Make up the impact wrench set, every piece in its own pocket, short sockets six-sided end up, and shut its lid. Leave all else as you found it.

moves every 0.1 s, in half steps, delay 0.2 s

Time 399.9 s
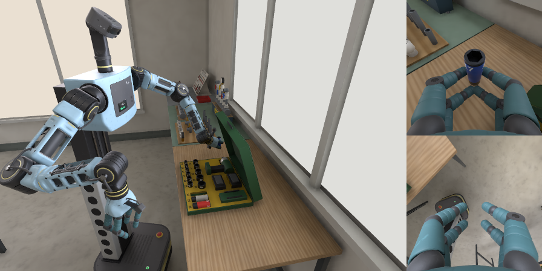C527 R438639370500600500453500412024t518480631i519521631m481520631r481480631e364601385 L521683580546562564584494446019t519518630i519483631m481495626r481505627e461591582

L406476387438450445500e486512515
L403484380434448444500e488524503
L405488378432446446500
L410490375431444448500
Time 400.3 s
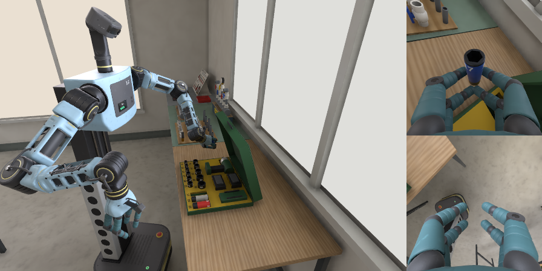C527 R438639370500600500453500412024t518480631i519521631m481520631r481480631e364601385 L508678564549566556587460472019t519518630i519483631m481495626r481505627e459592586

L418490372429444452500
L426492371427442453500
L439494366426442457500
L451496364424442461500
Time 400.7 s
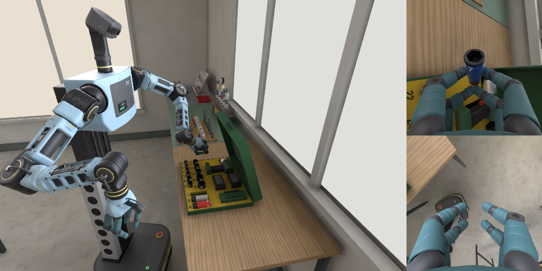C527 R438639370500600500453500412024t518480631i519521631m481520631r481480631e364601385 L495677545553571546574435515019t519518630i519483631m481495626r481505627e457598583

L466496359423444465500
L478498357421444469500
L490502356421442473500e482548426
L499504353420442475500e481546419
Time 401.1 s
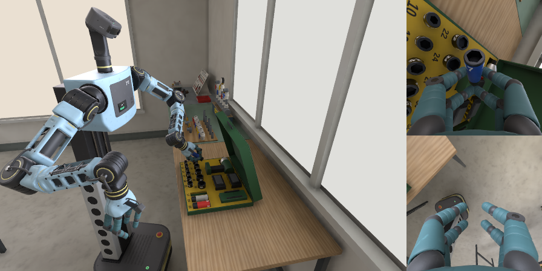C527 R438639370500600500453500412024t518480631i519521631m481520631r481480631e364601385 L488677524556575533549437560019t519518630i519483631m481495626r481505627e454607575

L507508352420440479500e478542413
L513510351420440481500e472542408
L519514351421442483500e469536404
L520518359423444485500e467530404
